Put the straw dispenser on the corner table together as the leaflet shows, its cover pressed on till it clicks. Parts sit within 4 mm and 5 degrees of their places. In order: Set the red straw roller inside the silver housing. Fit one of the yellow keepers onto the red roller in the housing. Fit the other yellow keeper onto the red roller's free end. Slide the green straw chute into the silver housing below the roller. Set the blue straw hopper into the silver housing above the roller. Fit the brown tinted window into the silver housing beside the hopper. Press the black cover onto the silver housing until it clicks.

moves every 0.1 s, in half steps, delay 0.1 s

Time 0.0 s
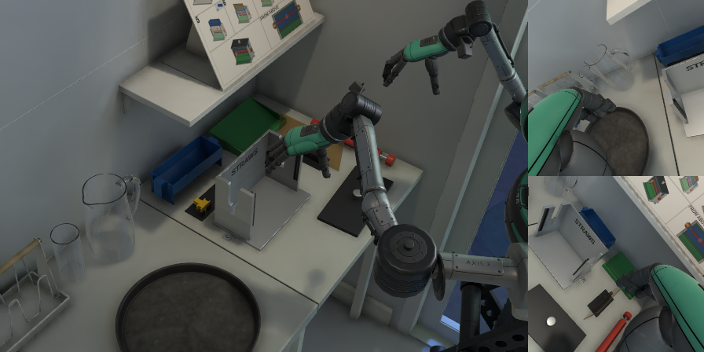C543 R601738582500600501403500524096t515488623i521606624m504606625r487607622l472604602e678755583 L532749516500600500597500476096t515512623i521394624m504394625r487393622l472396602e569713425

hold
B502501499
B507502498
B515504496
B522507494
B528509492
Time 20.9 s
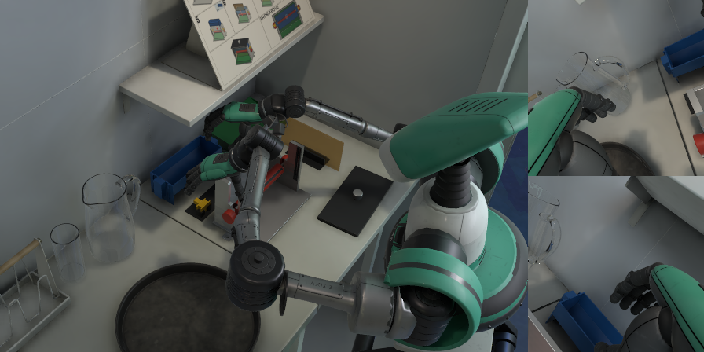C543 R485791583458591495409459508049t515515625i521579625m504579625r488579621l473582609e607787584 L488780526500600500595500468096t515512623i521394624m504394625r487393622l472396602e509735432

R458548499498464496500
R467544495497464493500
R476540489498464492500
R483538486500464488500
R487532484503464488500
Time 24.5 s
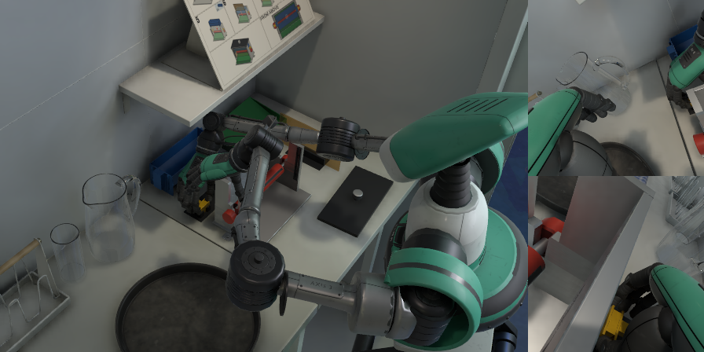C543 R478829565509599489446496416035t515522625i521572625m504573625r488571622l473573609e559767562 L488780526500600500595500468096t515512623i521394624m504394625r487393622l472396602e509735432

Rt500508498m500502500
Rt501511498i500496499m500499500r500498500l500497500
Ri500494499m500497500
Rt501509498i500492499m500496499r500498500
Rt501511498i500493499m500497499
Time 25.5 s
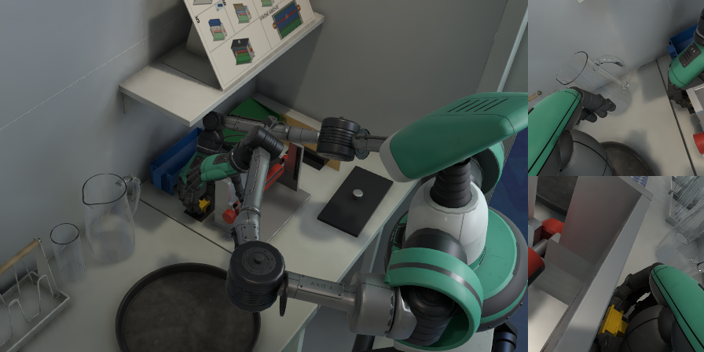C543 R478827565509599489446496416029t515528624i521572625m504572625r488567622l473569609e560768564 L488781525500600500595500468096t515512623i521394624m504394625r487393622l472396602e509736429

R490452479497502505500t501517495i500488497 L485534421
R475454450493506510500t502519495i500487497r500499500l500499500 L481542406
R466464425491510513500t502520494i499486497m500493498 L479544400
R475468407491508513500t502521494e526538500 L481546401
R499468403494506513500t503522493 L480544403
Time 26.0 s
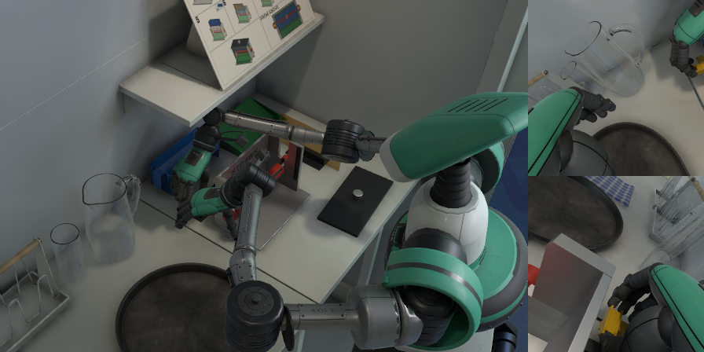C543 R473818555503599485443489419029t515528624i521571626m504571625r488565622l473568609e563772565 L484790505500600500595500468096t515512623i521394624m504394625r487393622l472396602e509740411

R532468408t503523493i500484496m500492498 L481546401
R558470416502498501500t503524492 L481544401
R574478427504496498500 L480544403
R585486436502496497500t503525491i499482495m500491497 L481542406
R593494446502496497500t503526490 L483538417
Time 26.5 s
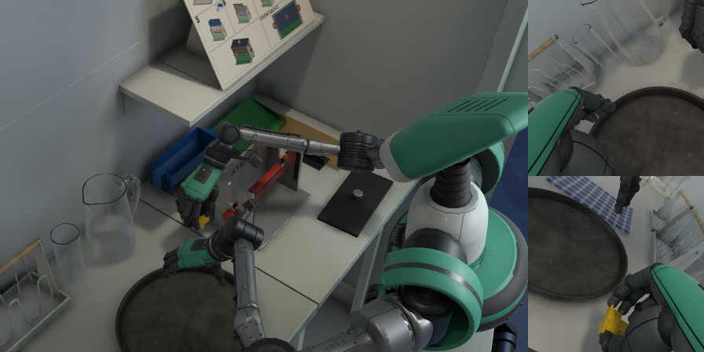C543 R481810533498599485442487420028t515529624i522571626m504571626r488565622l473567609e575783569 L479802480500600500595500468096t515512623i521394624m504394625r487393622l472396602e518744387

R597498454502498497500t503527490i499481495m501490497 L486532431
R602506462502498497500t503526490m501491497 L490524453
R604512470502498494500i499482495 L495514471
R603520486502496494500t502524491i499483495 L497506486
R598526500501496491500t502523492
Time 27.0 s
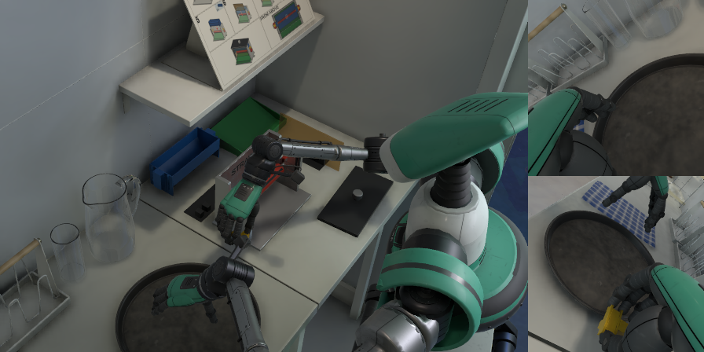C543 R507811522500599488443490418028t515529624i521571626m504571625r488565622l473567609e593790576 L476809463500600500595500467096t515512623i521394624m504394625r487393622l472396602e526746375

R591538519499494490500t502522492
R577546532499494490500i499484496m500492497
R557550533499496490500
R538546523500496493500
R520536513
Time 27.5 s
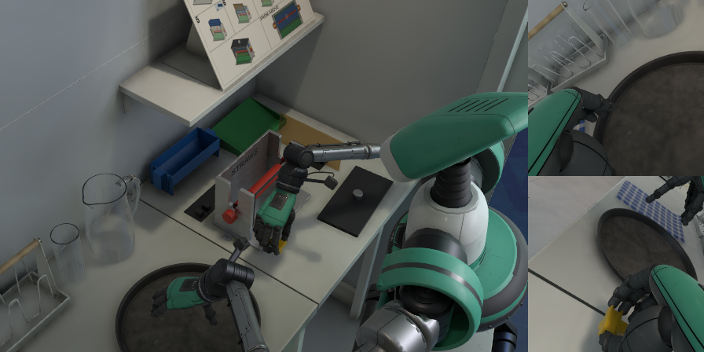C543 R528821526507599489446494416028t515528624i521571626m504571625r488565621l473567609e612789583 L476810463500600500595500468096t515512623i521394624m504394625r487393622l472396602e527746375

R508526505
R502514501501500498500
hold
hold
R502502501501500503500
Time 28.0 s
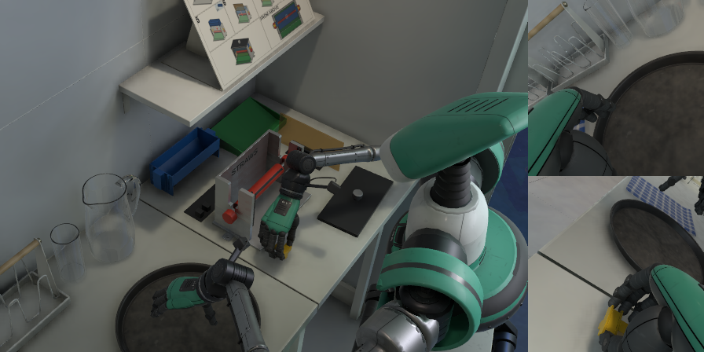C543 R531827527509599489446496416028t515528624i521571626m504571625r488565621l473567609e615789583 L476810463500600500595500468096t515512623i521394624m504394625r487393622l472396602e527746375

R502504501503500507500
R503506499503500509500
R501506498504500512500
R503506499503500509500
R503504499503500507500
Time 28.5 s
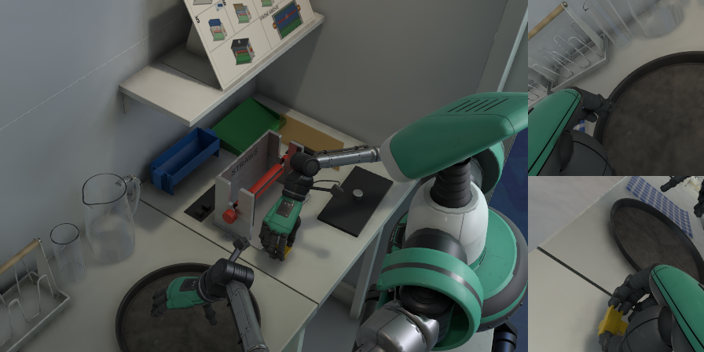C543 R531828527502600492447494415028t515528624i521571626m504571625r488565621l473567609e618789583 L476810463500600500595500468096t515512623i521394624m504394625r487393622l472396602e527746375

R501504498
R500508500501500503500
R500508500
R500508500
hold
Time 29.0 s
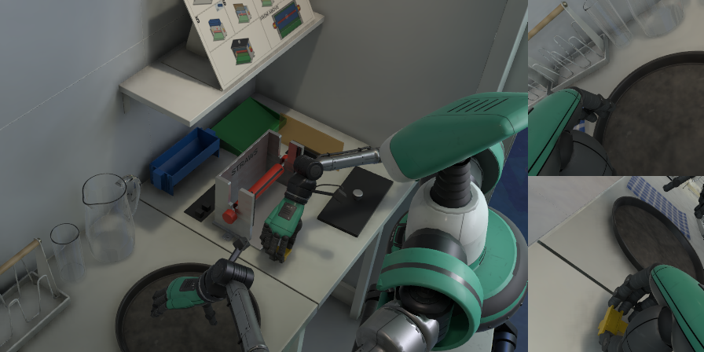C543 R531830527499600493447493415028t515528624i521571626m504571625r488565621l473567609e619789583 L476810463500600500595500468096t515512623i521394624m504394625r487393622l472396602e527746375

hold
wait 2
R502500501
R502502501
R500504500
hold
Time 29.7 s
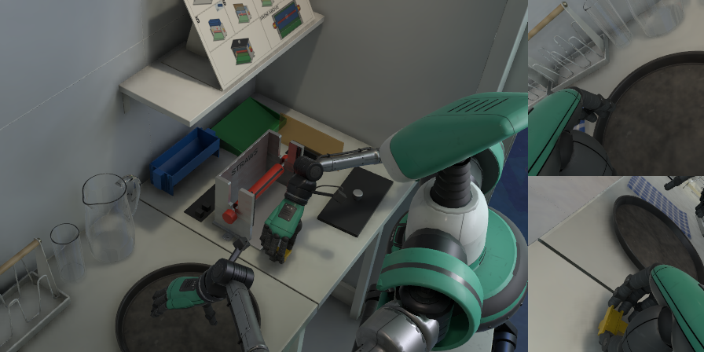C543 R531830527499600493447493415028t515528624i521571626m504571625r488565621l473567609e620789583 L476810463500600500595500468096t515512623i521394624m504394625r487393622l472396602e527746375

R500498500t501524492i500483496
hold
R500500500
hold
hold
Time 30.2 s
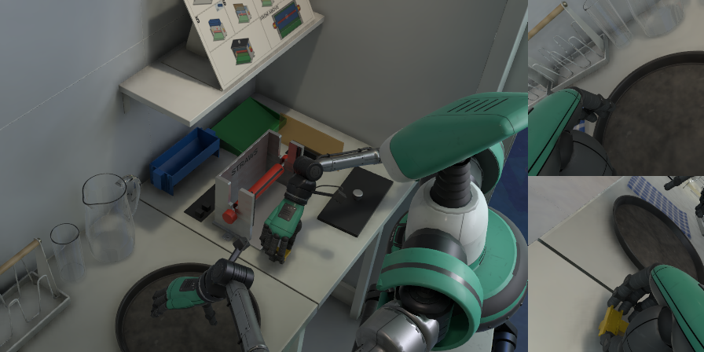C543 R531830527499600493447493415028t514528624i522571626m504571625r488565621l473567609e619789583 L476810463500600500595500468096t515512623i521394624m504394625r487393622l472396602e527746375

hold
Rt502514497i499491498m501495499
Rt500501500i500499500m500499500
Rt500499500i500501500m500501500r500501500l500501500
Rt500499500i500502500m500502500r500502500l500502500
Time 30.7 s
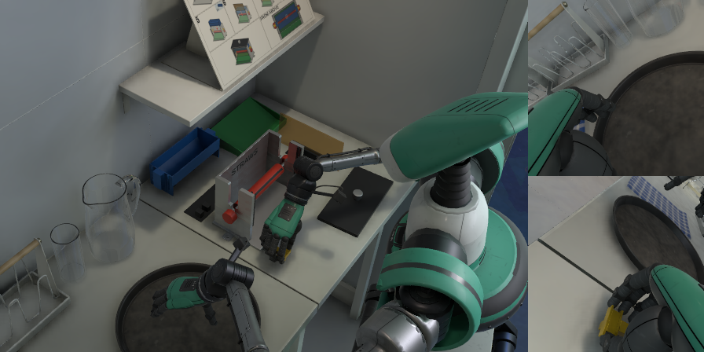C543 R531830527499600493447493415030t514527624i521571626m504572625r488565621l473567609e619789583 L476810463500600500595500468096t515512623i521394624m504394625r487393622l472396602e527746375

Rt500499500i500502500m500502500r500503500l500503500
Rt500498500i500503500m500503500r500503500l500503500
Rt501489500i500507500m500507500r500511500l500511500
Rt501486500m500507500r500511500
Rt501486500i500503500m500503500l500508500
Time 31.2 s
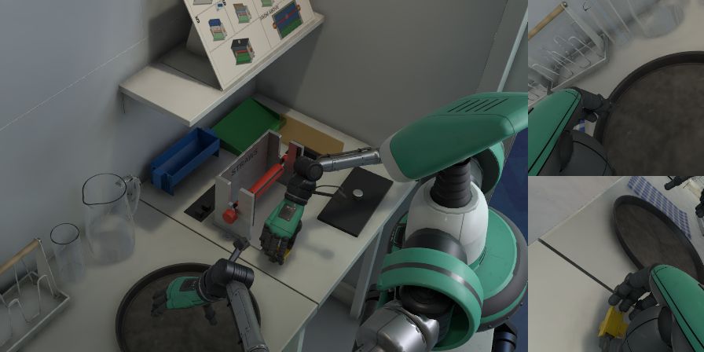C543 R531830527499600493447493415042t514521624i521578626m504578625r488574622l473576610e620789583 L476810463500600500595500468096t515512623i521394624m504394625r487393622l472396602e527746375

Rt501490500
Rt501497500
Rt500503500
Rt500505500
hold
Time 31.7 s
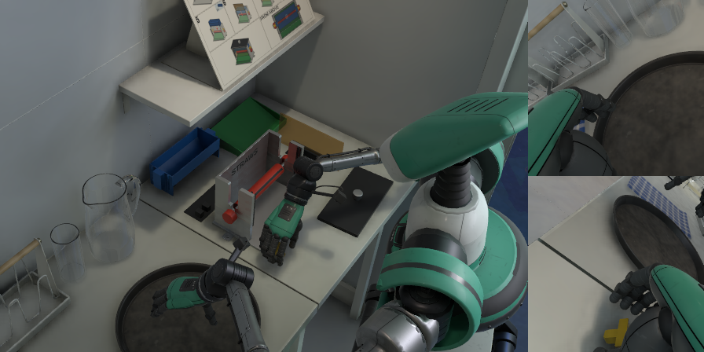C543 R531830527499600493447493415053t515512624i521579626m504579625r488579622l473581609e620789583 L476810463500600500595500468096t515512623i521394624m504394625r487393622l472396602e527746375

hold
hold
hold
R499500504498500496500
R501500510497500493500
R497500515496500492500
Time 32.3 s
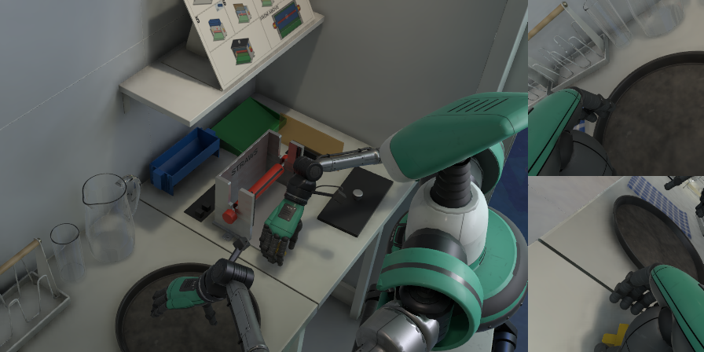C543 R531830528500600492447493415050t515514624i521579626m504579625r488579622l473581609e619789583 L476810463500600500595500468096t515512623i521394624m504394625r487393622l472396602e527746375

R495502518495500489500
R491502518493500488500
R489502517495498489500
R486502515496498492500
R486502510496500495500
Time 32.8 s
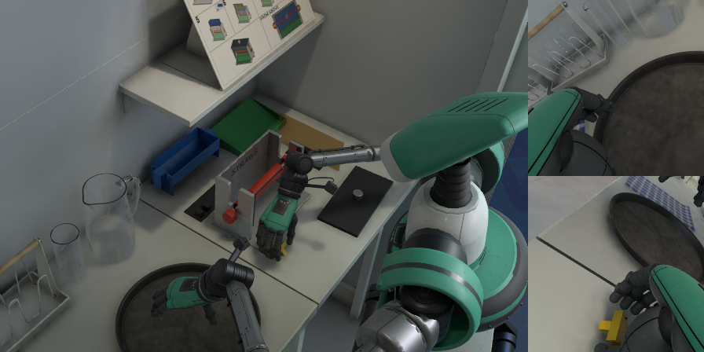C543 R530831532509599487447494415050t515514624i521579626m504579625r488579622l473581609e616789583 L476810463500600500595500468096t515512623i521394624m504394625r487393622l472396602e527746375

R492502504498500496500
R499500502
hold
Rt500503500i500496499m500497500r500497500l500499500
Rt500508500i500490499m500491500r500492500l500493500
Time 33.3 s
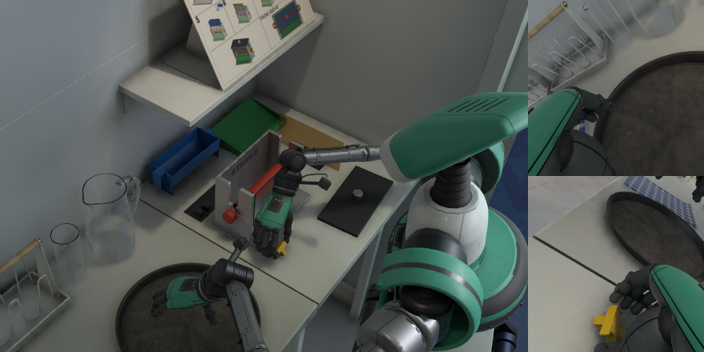C543 R528831533512598485447494415049t515515624i521578626m504579625r488579622l473581609e613790582 L476810463500600500595500468096t515512623i521394624m504394625r487393622l472396602e527746375

Rt500512500i500488500m500488500r500488500l500489500
Rt500510500i500496500m500495500r500495500l500490500
Rt500499500i500498500m500495500r500495500l500496500
Rt500501499i499497499m500499499r500496500l500495500
Rt500502499
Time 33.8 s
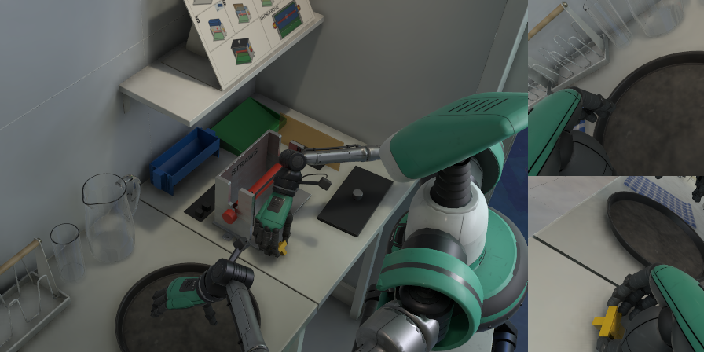C543 R528831533512598485447494415034t515521624i521570625m504569626r488568622l473570610e613790582 L476810463500600500595500468096t515512623i521394624m504394625r487393622l472396602e527746375

Rt500505499m500499499r500496500l500496500
Ri500498500
hold
hold
hold
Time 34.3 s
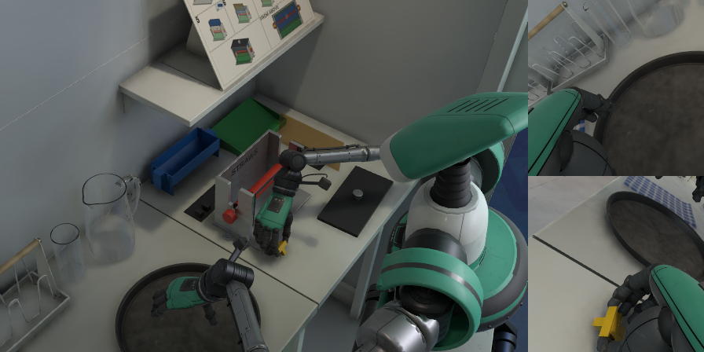C543 R528831533512598486447494415033t515522624i521569626m504569625r488563622l473565610e613790582 L476810463500600500595500468096t515512623i521394624m504394625r487393622l472396602e527746375

hold
R500500500
R500502500
hold
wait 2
R500486500
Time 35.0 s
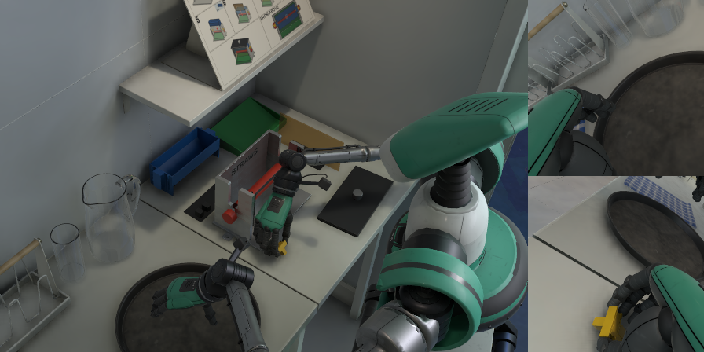C543 R528831533512598486447494415033t515522624i521569626m504569625r488563622l473565610e613790582 L476810463500600500595500468096t515512623i521394624m504394625r487393622l472396602e527746375

R498472499502502501500
R496468492503512509500
R492474483505522515500
R489484476507530519500
R488494475508532520500
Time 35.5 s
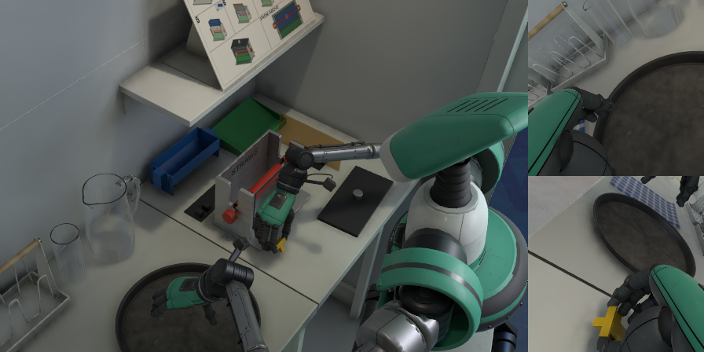C543 R526826531503599488439492421033t515522624i521569626m504569625r488563622l473565610e616788583 L476810463500600500595500468096t515512623i521394624m504394625r487393622l472396602e527746375

R489502473508532520500
R488504475511532519500
R489504476512532518500
R492502480513534516500
R494502484513534513500
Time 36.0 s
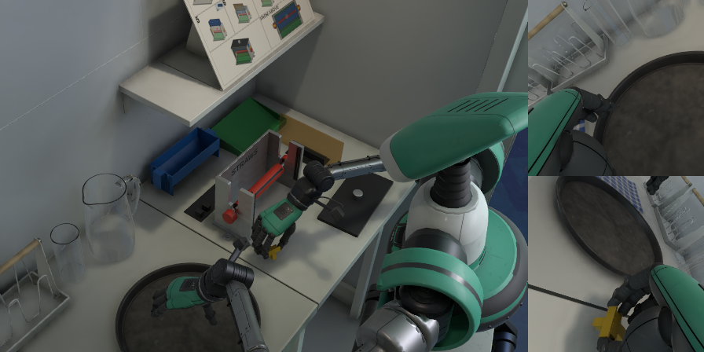C543 R522826525485599499420487442033t515522624i521569626m504569625r488563622l473565610e622792580 L476810463500600500595500468096t515512623i521394624m504394625r487393622l472396602e527746375

R495502489514534512500
R496502495513536509500
R498502499514538507500
R501502503517538504500
R500500507516536501500
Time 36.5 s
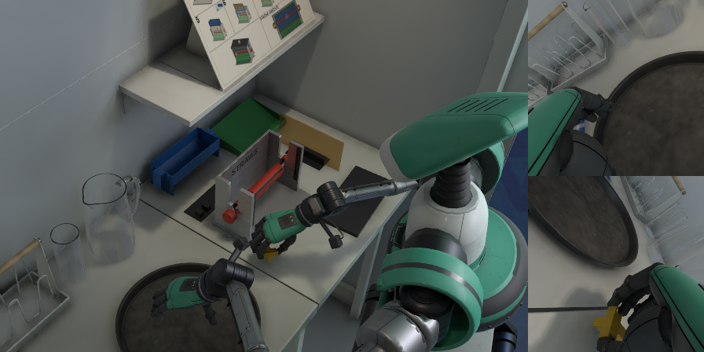C543 R521827525479596519405485472033t515522624i521569626m504569625r488563622l473565610e625803566 L476810463500600500595500468096t515512623i521394624m504394625r487393622l472396602e527746375

R502500511514536500500
R506502516514538500500
R512502518514538497500
R516500523512538496500
R522500529512538493500
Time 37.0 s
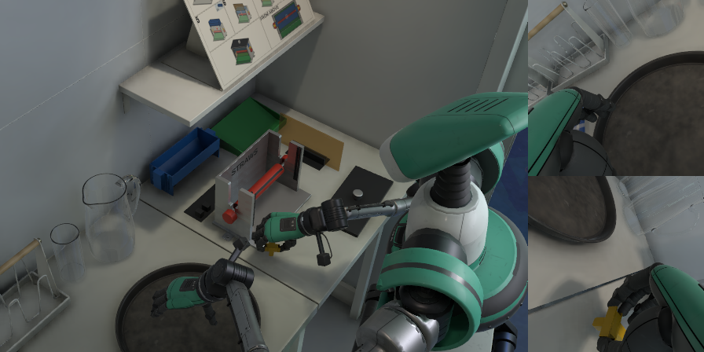C543 R524827530489593535401487503033t515522624i521569626m504569625r488563622l473565610e623809555 L476810463500600500595500468096t515512623i521394624m504394625r487393622l472396602e527746375

R528502533512538493500
R534500539510538492500
R542500545510538492500e504502493
R553498554508538491500
R561500560508538488500
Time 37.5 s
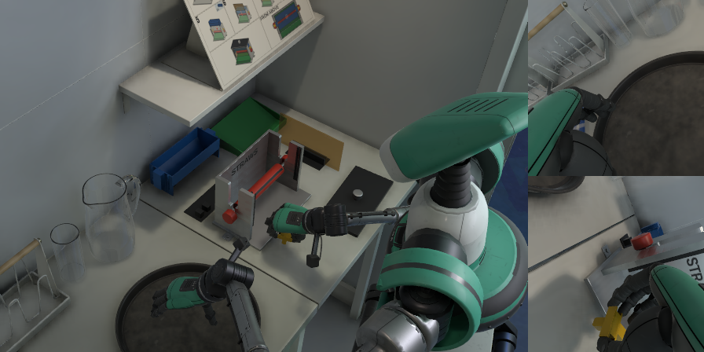C543 R534826541507590543407490536033t515522624i521569626m504569625r488563622l473565610e625810551 L476810463500600500595500468096t515512623i521394624m504394625r487393622l472396602e527746375

R568500564506538487500
R569502567505536489500e538496494
R563506561502532489500e546502470
R554512550501528491500e544504452
R536516533503520492500e530504458
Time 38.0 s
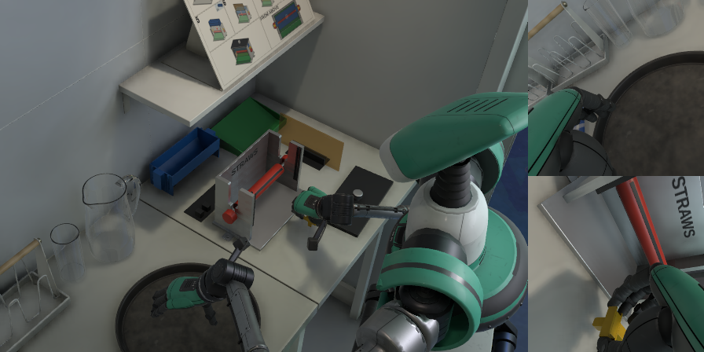C543 R550827555526588540420496560033t515522624i521569626m504569625r488563622l473565610e633810549 L476810463500600500595500468096t515512623i521394624m504394625r487393622l472396602e527746375

R521516519503510495500e519502472
R509512508e509502487
Re503500495
hold
hold
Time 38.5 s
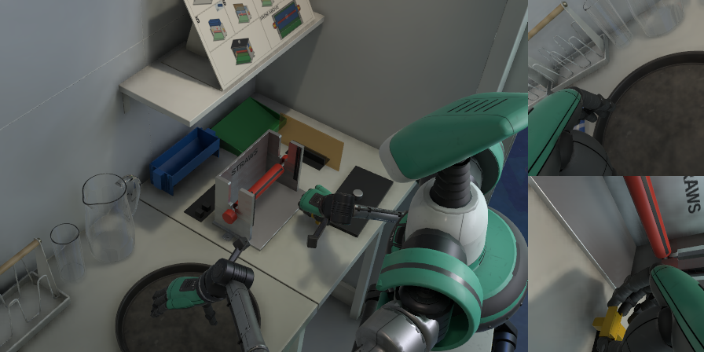C543 R554829558531587539425497566033t515522624i521569626m504569625r488563622l473565610e638811543 L476809463500600500595500468096t515512623i521394624m504394625r487393622l472396602e527746375

R501504498
R500508500499500502500t499502500m500499500
R500508500
R502506501
R502506501t500502500
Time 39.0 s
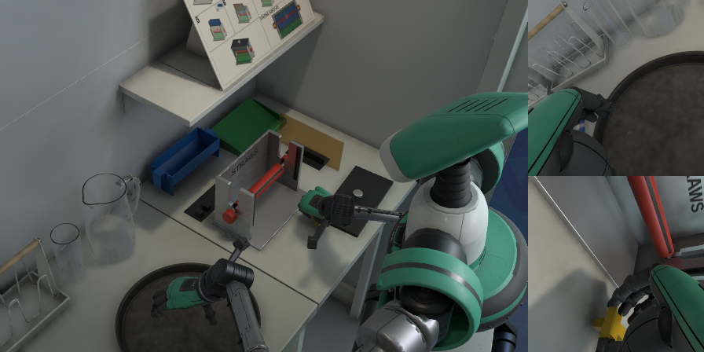C543 R554831558530587539425497566033t514521624i521569626m504570625r488563622l473565610e639810542 L476810463500600500595500468096t515512623i521394624m504394625r487393622l472396602e527746375

R500504500
Rt501502500
hold
R500502500
hold
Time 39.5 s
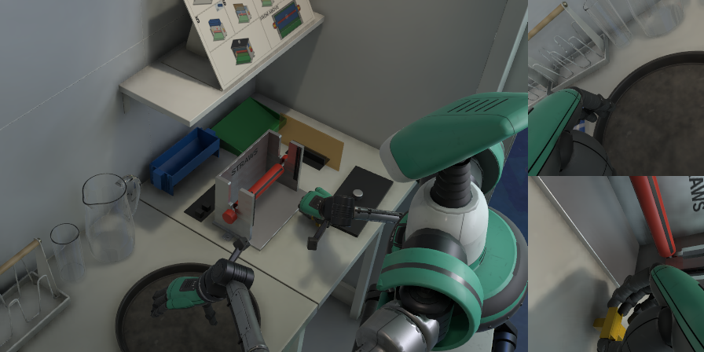C543 R554832558530587539425496566033t514521624i521569625m504569625r488563622l473565610e639810542 L476810463500600500595500468096t515512623i521394624m504394625r487393622l472396602e527746375

Rt501502500i500499500
Rt500501500
Rt500499500i500501500m500501500r500501500l500501500
Rt500498500m500502500r500502500l500502500
Rt500498500i500502500m500503500r500503500l500503500
Rt500498500i500502500
